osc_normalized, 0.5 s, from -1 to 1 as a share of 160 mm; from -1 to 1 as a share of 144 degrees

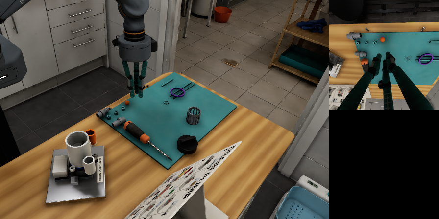R 335 450 85, 10 -3 -99, -67 74 -9, 17. Base. Camera 878 -79 672, -46 60 -65, 74 67 8

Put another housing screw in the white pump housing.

[-0.432, 0.639, -0.133, 0.007, -0.114, -0.119, 0.73, 0.000, 0.000, 0.000]
